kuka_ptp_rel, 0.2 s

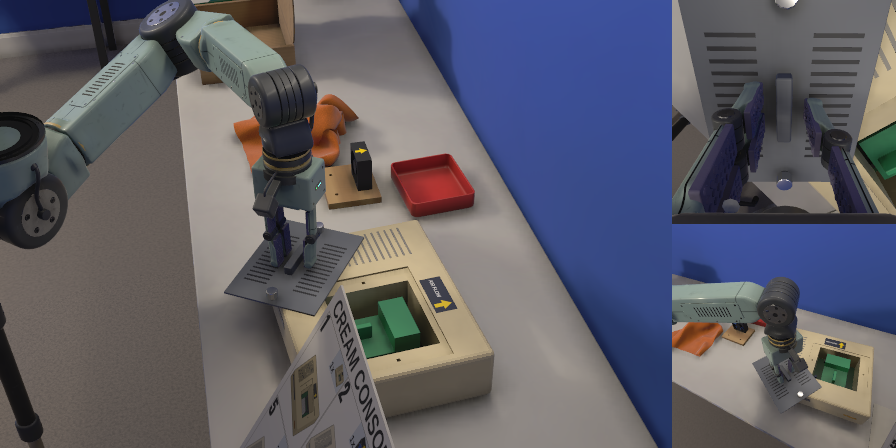R joints -44 106 72 119 67 97 48, 596 -128 886, 0 0 -100, 80 -60 0, 32. Torso joints 541. Camera 436 -1158 1706, 17 78 -60, 97 -24 -4

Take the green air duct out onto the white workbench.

PTP_REL {A1 0.39, A2 0.92, A3 -1.47, A4 -1.33, A5 -1.36, A6 1.22, A7 0.69}
